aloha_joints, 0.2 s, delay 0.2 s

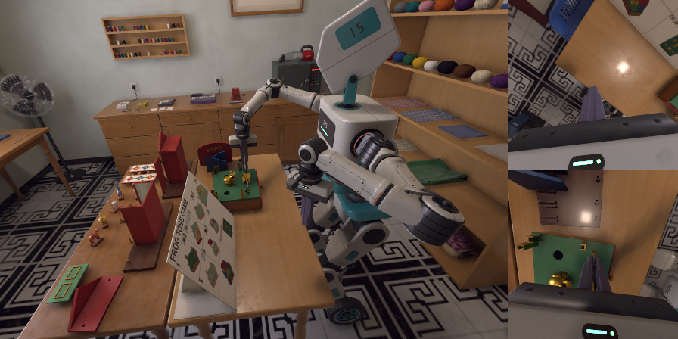R joints 107 31 -112 93 -76 77 -36, 489 -151 119, 0 0 -100, -100 -6 0, 4. L joints 111 87 -92 135 -76 102 -81, 290 341 194, 0 0 -100, 76 -64 0, 0. Torso joints 325. Base. Camera 458 908 759, -1 -85 -53, -100 4 -5
[1.942, 1.515, -1.612, 2.349, -1.321, 1.788, -1.410, 0.00, 1.863, 0.549, -1.951, 1.628, -1.329, 1.340, -0.626, 0.03, 0.325, 0.000, 0.000, 0.000]

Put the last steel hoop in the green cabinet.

[1.941, 1.516, -1.613, 2.350, -1.323, 1.786, -1.411, 0.00, 1.857, 0.543, -1.976, 1.629, -1.334, 1.310, -0.624, 0.12, 0.326, 0.000, 0.000, 0.000]
